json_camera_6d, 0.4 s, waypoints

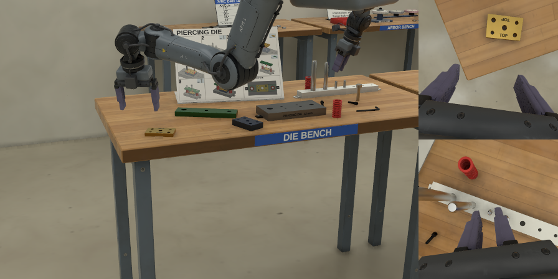R 516 -288 2225, -27 80 54, 67 -25 70, 24. L -208 -103 1658, 7 84 54, 98 4 -18, 94. Base. Camera 566, -1 -95 -32
{"right": {"position": [0.516, -0.288, 2.225], "rotation": [-0.692, -0.549, 0.468, 0.670, -0.248, 0.700], "gripper": 0.024}, "left": {"position": [-0.208, -0.103, 1.658], "rotation": [0.176, -0.545, 0.819, 0.982, 0.039, -0.185], "gripper": 0.094}, "base": [0.000, 0.000, 0.000]}

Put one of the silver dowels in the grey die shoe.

{"right": {"position": [0.516, -0.280, 2.228], "rotation": [-0.692, -0.550, 0.468, 0.670, -0.249, 0.700], "gripper": 0.024}, "left": {"position": [-0.208, -0.094, 1.661], "rotation": [0.176, -0.545, 0.819, 0.982, 0.040, -0.185], "gripper": 0.094}, "base": [0.000, 0.000, 0.000]}
